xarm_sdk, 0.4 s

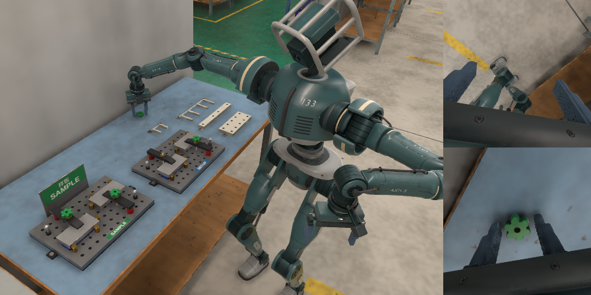R 251 -758 18, -1 0 -100, -91 41 1, 47. L 373 349 195, 0 0 -100, 72 -70 0, 110. Base. Camera 1029 568 941, -58 -56 -60, -72 69 5
right.set_servo_cartesian([251.5, -757.8, 17.9, 179.7, -0.2, -114.4])
right.set_gripper_position(366)
left.set_servo_cartesian([373.3, 349.3, 194.7, -179.9, 0.2, 45.7])
left.set_gripper_position(850)
base.move(0.0, 0.0, 0.0)

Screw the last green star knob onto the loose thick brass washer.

right.set_servo_cartesian([251.7, -757.7, 17.4, 179.7, -0.2, -114.3])
right.set_gripper_position(62)
left.set_servo_cartesian([373.2, 349.2, 194.5, -179.9, 0.3, 45.7])
base.move(-0.1, 0.0, 0.0)
